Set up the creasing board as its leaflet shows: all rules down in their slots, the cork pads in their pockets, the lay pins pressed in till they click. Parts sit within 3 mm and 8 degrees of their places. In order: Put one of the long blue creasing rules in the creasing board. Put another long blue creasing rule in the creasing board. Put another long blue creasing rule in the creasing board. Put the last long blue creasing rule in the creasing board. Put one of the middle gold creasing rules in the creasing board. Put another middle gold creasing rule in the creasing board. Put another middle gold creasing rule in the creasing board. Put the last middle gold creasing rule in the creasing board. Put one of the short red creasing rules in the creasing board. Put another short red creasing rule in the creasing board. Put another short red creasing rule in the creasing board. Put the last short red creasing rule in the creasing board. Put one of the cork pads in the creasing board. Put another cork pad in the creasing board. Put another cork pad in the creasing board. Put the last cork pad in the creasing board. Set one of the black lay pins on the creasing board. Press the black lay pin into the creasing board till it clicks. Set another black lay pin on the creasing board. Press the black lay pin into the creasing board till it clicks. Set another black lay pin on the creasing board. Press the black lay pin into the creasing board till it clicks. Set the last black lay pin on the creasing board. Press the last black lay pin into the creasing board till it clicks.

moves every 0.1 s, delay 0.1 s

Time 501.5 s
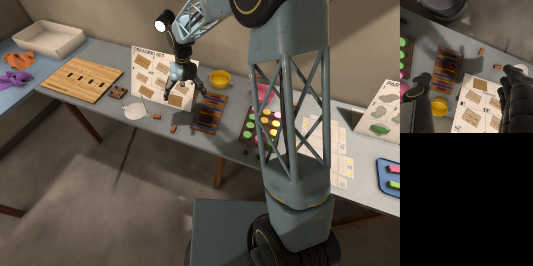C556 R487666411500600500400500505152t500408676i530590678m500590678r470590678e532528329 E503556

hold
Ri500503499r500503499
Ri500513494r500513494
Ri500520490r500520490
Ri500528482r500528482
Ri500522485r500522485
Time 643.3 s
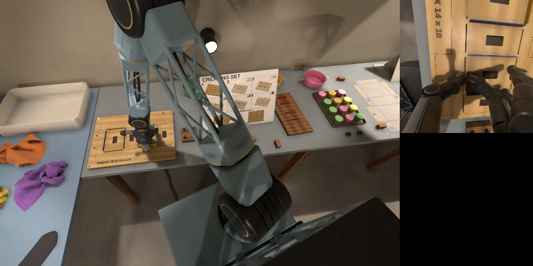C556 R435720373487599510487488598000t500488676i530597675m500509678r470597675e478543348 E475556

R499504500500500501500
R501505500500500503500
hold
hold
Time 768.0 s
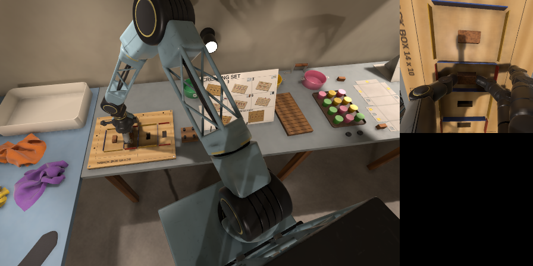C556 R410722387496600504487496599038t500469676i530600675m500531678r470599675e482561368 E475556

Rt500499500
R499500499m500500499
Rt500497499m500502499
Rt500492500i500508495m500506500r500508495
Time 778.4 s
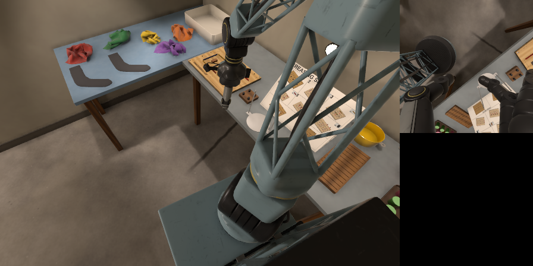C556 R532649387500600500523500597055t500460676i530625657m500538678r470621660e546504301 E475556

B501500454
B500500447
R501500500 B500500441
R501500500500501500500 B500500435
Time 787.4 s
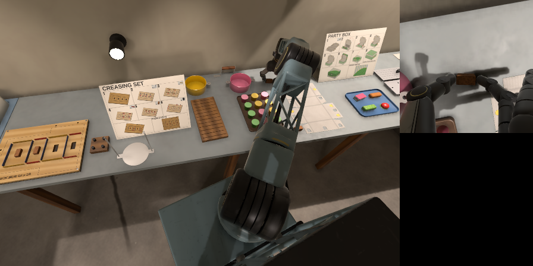C556 R622725505504598521600497495044t500465676i530625657m500533678r470620661e587610390 E475556

Rt500504500m500496500
Rt500503499m500494499r500504496
Rt500512496i500497503m500481494r500501499
Rt500521493i500493506m500468488r500498502
Rt500523492i500492507m500465486r500495504
R500498500t500523492i500492506m500465486r500493505
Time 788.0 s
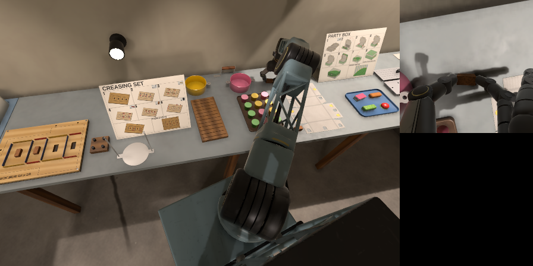C556 R622725505504598521600497495038t500468675i530621661m500529677r470617663e587610390 E475556

R500493500t500524492i500492506r500493505
R500486500i500492506r500494504
R500479499i500492505r500493504
R499477499t500523492i500492505r500494504
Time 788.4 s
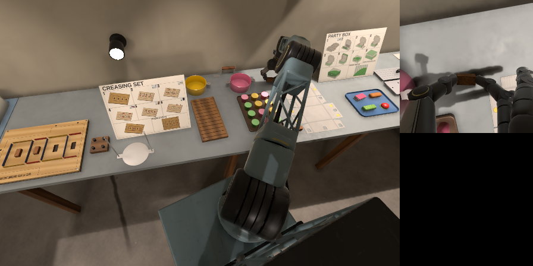C556 R622722505504598521600497495037t500469675i530612668m500529677r470610669e587608390 E475556

R500484500i500496503r500494504
R500493500i500494503r500494503
Ri500496502r500497501
Ri500501499r500499500
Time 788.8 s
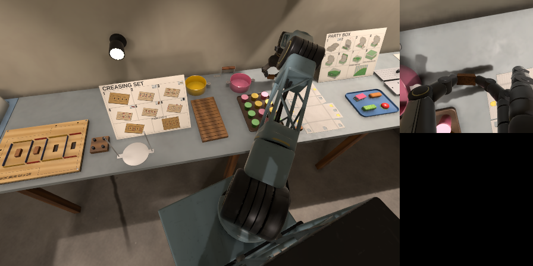C556 R622716505504598521600497495037t500469675i530604673m500529677r470602674e587603389 E475556

Rr500497501
Rr500495502
R498494498
R494483494500499500500r500495502
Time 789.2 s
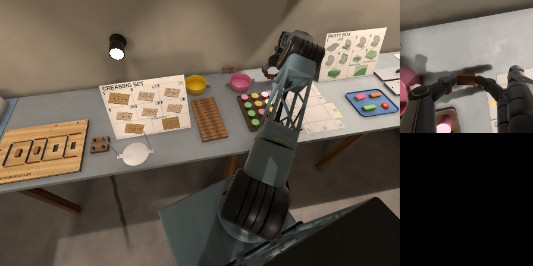C556 R622716505504598521600497495037t500469675i530603674m500529677r470598675e587603389 E475556

R487471487500498500500e504460486
R479465479501496500500
R472466471501494500500
R466471465500493500500
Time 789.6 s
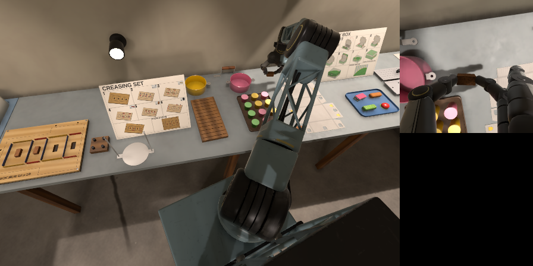C556 R615705499503597522600497499037t500469675i530603673m500529677r470595676e587588384 E475556

R463478461500493500500
R462482460500493500500
R462483459500492500500e491454474
R460482459500492500500e491458474
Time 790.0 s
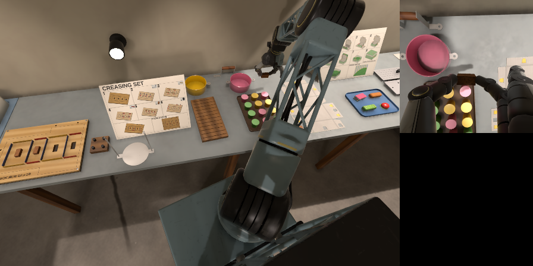C556 R601696483502597524600496509037t500469675i530603673m500529677r470594676e584564375 E475556

R461483460500492500500e490461474
R461483460500492500500
R461483460500492501500
R461483460500492501500
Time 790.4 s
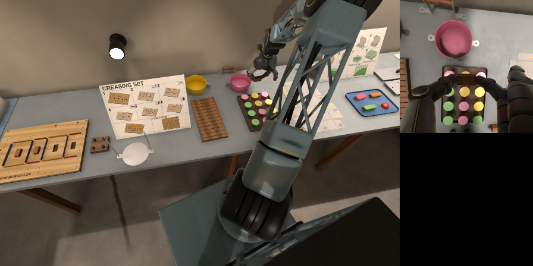C556 R585689466500597526598495520037t500469675i530603673m500529677r470594676e579547363 E475556

R462483460500492500500
R462484460500492500500
R461483460500492501500e490473471
R462483460500491501500e492475470
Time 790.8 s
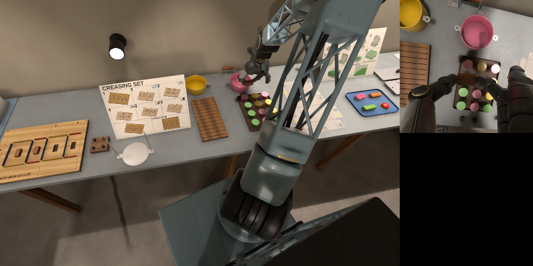C556 R570682450497596527595494531037t500469675i530603673m500529677r470594676e572533352 E475556

R463483460500491500500e490476470
R462483460500491500500e488477470
R461483460500491501500
R461484461500491501500
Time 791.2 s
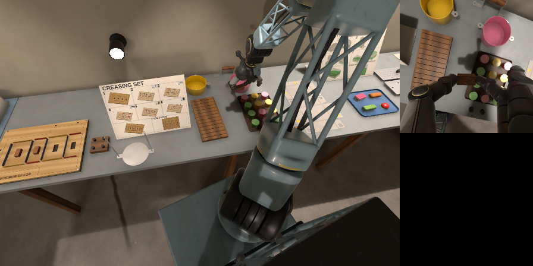C556 R554675433494596528590493542037t500469675i530603673m500529677r470594676e567523339 E475556

R460485462500491501500
R458485464500491501500
R457486465501490501500
R455487466501491501500
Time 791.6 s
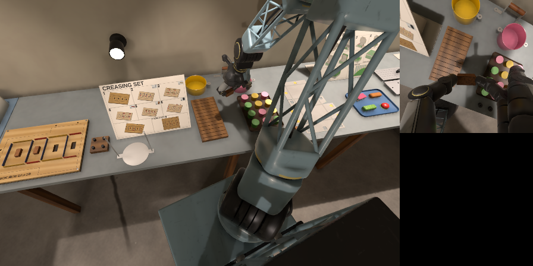C556 R537668418490596528584493553037t500469675i530603673m500529677r470594676e560514327 E475556

R453488468500491501500
R451489470500491501500
R451491472500490501500e487492482
R450492474501490501500e487494485
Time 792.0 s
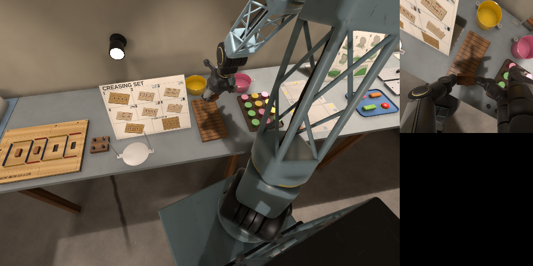C556 R518664404486595528577492563037t500469675i530603673m500529677r470594676e551509316 E475556

R449492476501490501500e486495488
R447493478501490501500e485496491
R446495480500490501500e486498496
R445497482500491501500e486500500
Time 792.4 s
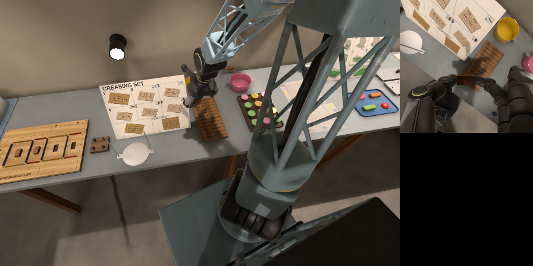C556 R497660394482594528567491574037t500469675i530603673m500529677r470594676e545506310 E475556

R444497485501491502500
R443498486501490502500
R444499487501490502500
R445500489501491501500
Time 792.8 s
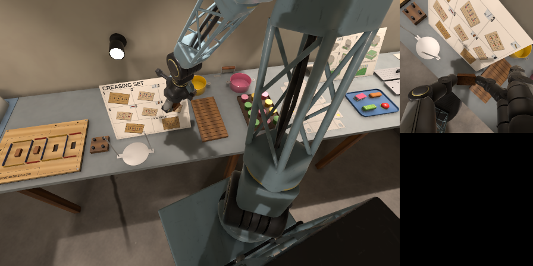C556 R474659388477594526557491582037t500469675i530603673m500529677r470594676e538506310 E475556

R445500490501491501500
R444500490501491502500
R443500490501491502500
R443500490501491502500e480508518
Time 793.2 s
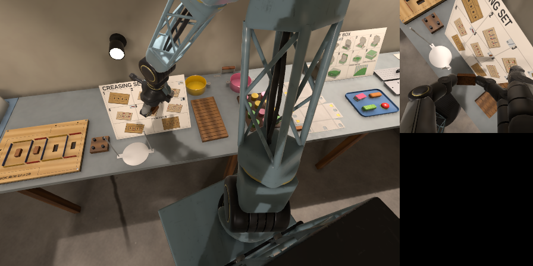C556 R451659383473593524546491588037t500469675i530603673m500529677r470594676e530508315 E475556

R443499489501491501500e479509519
R444499490501491501500e477509518
R443500490501491502500e475510516
R443501490501491502500
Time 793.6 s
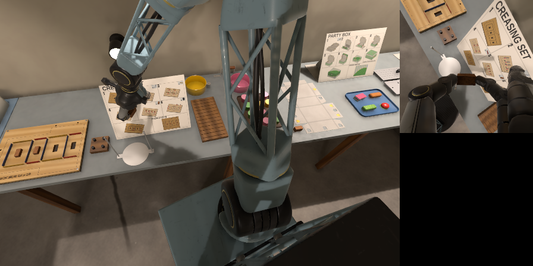C556 R427659379469593522535490593037t500469675i530603673m500529677r470594676e520512322 E475556

R444502491501491502500
R444503491501491502500
R444506491501492502500
R444508492501492502500
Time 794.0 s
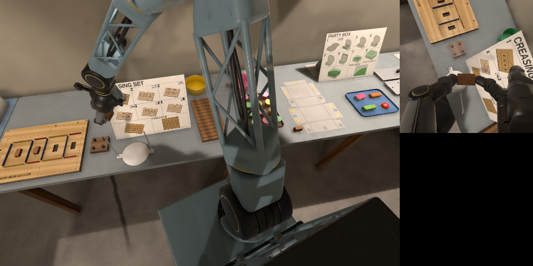C556 R404660375465592518523489597037t500469675i530603673m500529677r470594676e508517329 E475556

R444511493500492502500e467522521
R445514494500492502500e467525522
R447519496501492502500e465528521
R448523496501492502500
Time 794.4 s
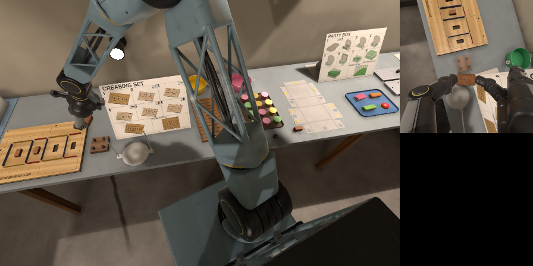C556 R381666372462591514512490599037t500469675i530603673m500529677r470594676e494526337 E475556

R451527498501492502500
R454532501501493502500
R457537503501493502500
R461542505501493502500
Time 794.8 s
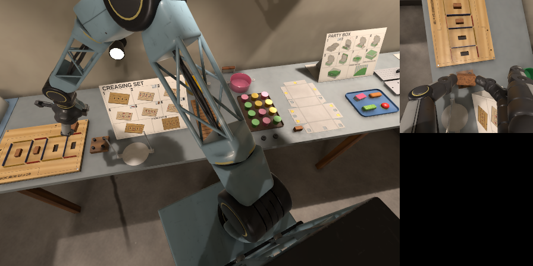C556 R361678371460591511501489599037t500469675i530603673m500529677r470594676e479540345 E475556

R464545506501493502500e470546522
R466546506501493502500e473548521
R468545506500494502500
R471543506500494502500
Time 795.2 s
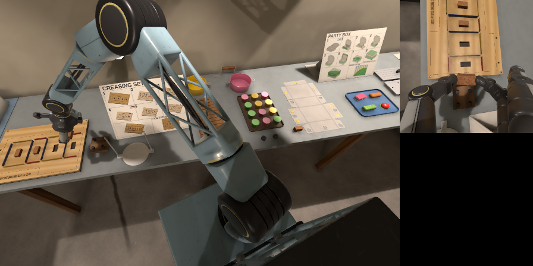C556 R346696373458590507491488599037t500469675i530603673m500529677r470594676e466558354 E475556

R477538504501496502500
R485531503501498502500
R491521502
R498514502
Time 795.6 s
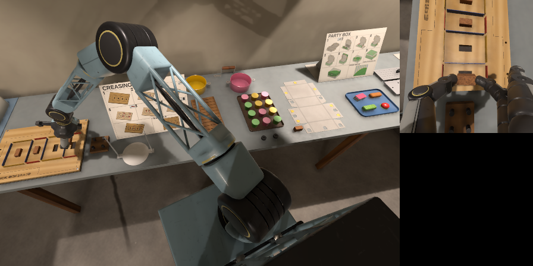C556 R337711374456590505486488598037t500469675i530603673m500529677r470594676e458575359 E475556

R500508501
R501504500
R500502500
hold
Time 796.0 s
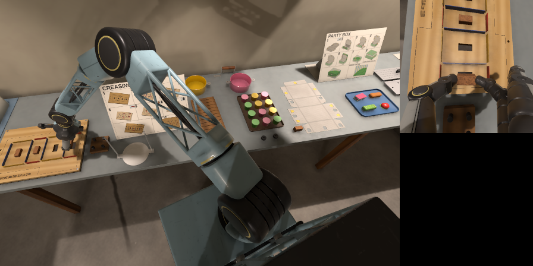C556 R337714375456590505486488598037t500469675i530603673m500529677r470594676e456578358 E475556

hold
R501500501
hold
hold
hold
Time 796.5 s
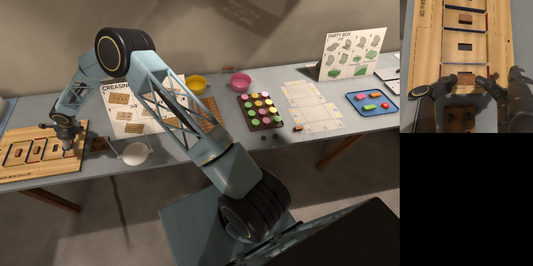C556 R337714375456589505486488598037t500469675i530603673m500529677r470594676e456578358 E475556

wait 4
R498506501500499500500
R496512502
R496514502
R498510500
R500506499
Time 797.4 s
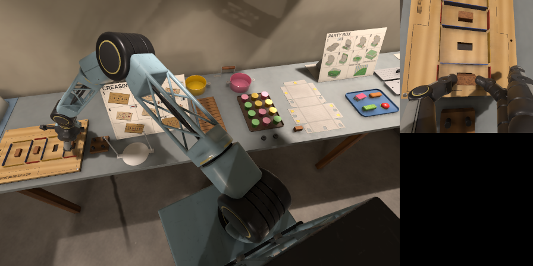C556 R336718375456590504485488598037t500469675i530603673m500529677r470594676e455582359 E475556

R501505500
R502505499
R502504498500500499500
R499503499499500494500
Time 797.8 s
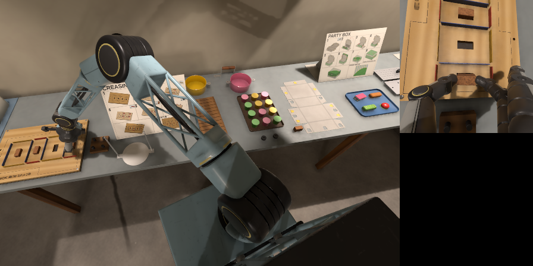C556 R336721375456590505485488598037t500469675i530603673m500529677r470594676e454583359 E475556

R496503501498499488500e493522504
R495504502497499484500
R495503502496499485500
R497501500498499491500
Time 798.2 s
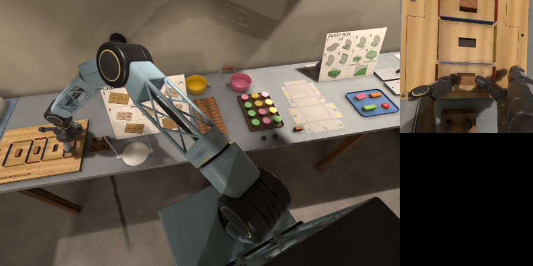C556 R335722375468595502483492598037t500469675i530603673m500529677r470594676e451590359 E475556

hold
hold
hold
Rt500517495i500504498m500473490
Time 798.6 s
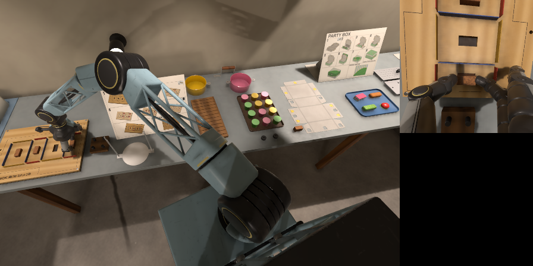C556 R334722375476597500482496598037t500469675i530603673m500529677r470594676e448595359 E475556

Rt500506499i500501499m500490498
Rt500499500i500500499m500500501
Ri500499501m500501500
Rt500499500
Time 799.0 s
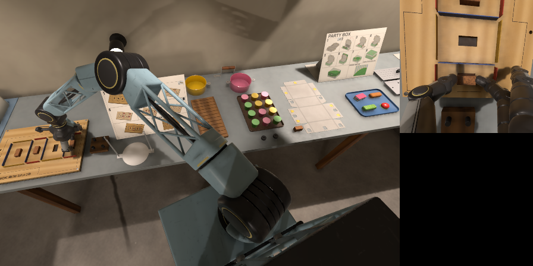C556 R334722375476597500482495598039t500468675i530603673m500531678r470594676e448594359 E475556

Rt500499500i500501500m500500499
Rt500497500m500502499r500504498
Rt500493500i500508495m500506500r500513494
Rt500491500i500509494m500506500r500517491
